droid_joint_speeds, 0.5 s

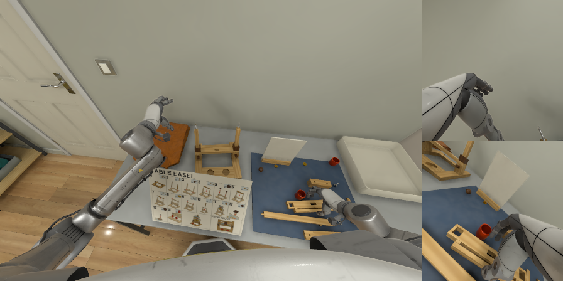R joints -25 79 -43 101 -47 -19 125, 295 -516 67, 0 0 -100, 100 -7 0, 63, tips 12 11 134, 26 90 135, 7 91 135, -11 43 71. L joints 18 29 -37 117 -17 -48 69, 652 111 363, 59 -36 -72, -78 -6 -62, 104, tips 9 10 133, 25 -112 135, 6 -113 135, -11 -113 131. Torso joints 883. Base. Camera 129 -10 825, 62 -6 -78, -11 -99 0

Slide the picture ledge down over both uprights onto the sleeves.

[0.05, -0.11, -0.01, -0.11, -0.02, 0.05, -0.04, 0.39, 0.000, 0.000, 0.000, 0.000, 0.000, 0.000, 0.000, 0.000, 0.000, 0.000, 0.000, 0.000, 0.00, 0.00, 0.00, 0.00, 0.00, 0.00, 0.00, 0.00, 0.000, 0.000, 0.000, 0.000, 0.000, 0.000, 0.000, 0.000, 0.000, 0.000, 0.000, 0.000, 0.000, 0.000, 0.000, 0.000]
